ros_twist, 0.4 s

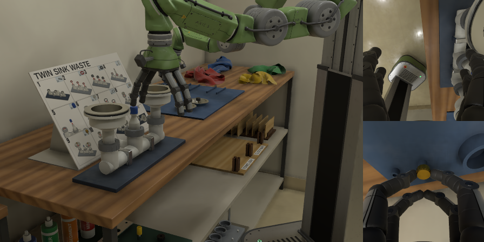R 378 -772 46, 20 -37 -91, 88 48 0, 17, tips 18 -16 146, 18 17 146, -18 7 143, -18 -7 143. L 679 265 208, 0 0 -100, 62 -78 0, 126, tips 18 74 147, 18 -74 147, -18 -74 147, -18 74 147. Base. Camera 938 1258 492, -29 -91 -31, -95 30 0

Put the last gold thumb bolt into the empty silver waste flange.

right_twist: {linear: {x: -0.001, y: 0.006, z: 0.001}, angular: {x: 0.00, y: 0.00, z: 0.00}}
right_gripper: {position: 0.002}
right_thumb: {thumb_x: 0.000, thumb_y: 0.000, thumb_z: 0.000}
right_index: {index_x: 0.000, index_y: 0.000, index_z: 0.000}
right_middle: {middle_x: 0.000, middle_y: 0.000, middle_z: 0.000}
right_ring: {ring_x: 0.000, ring_y: 0.000, ring_z: 0.000}
left_twist: {linear: {x: 0.000, y: 0.000, z: 0.000}, angular: {x: 0.00, y: 0.00, z: 0.00}}
left_gripper: {position: 0.126}
left_thumb: {thumb_x: 0.000, thumb_y: 0.000, thumb_z: 0.000}
left_index: {index_x: 0.000, index_y: 0.000, index_z: 0.000}
left_middle: {middle_x: 0.000, middle_y: 0.000, middle_z: 0.000}
left_ring: {ring_x: 0.000, ring_y: 0.000, ring_z: 0.000}
cmd_vel: {linear: {x: 0.000, y: 0.000}, angular: {z: 0.000}}
